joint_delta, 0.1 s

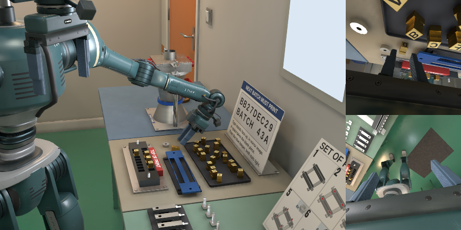R joints 151 41 -119 102 -45 97 -128, 369 -192 520, 0 0 -100, 0 -100 0, 110. L joints 16 59 -19 47 -106 109 9, 249 568 46, -48 -39 -79, 62 -78 0, 29. Torso joints 491. Base. Camera 887 -752 749, -42 82 -38, 89 46 0

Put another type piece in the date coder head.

L494500502504502497501500 B500500500
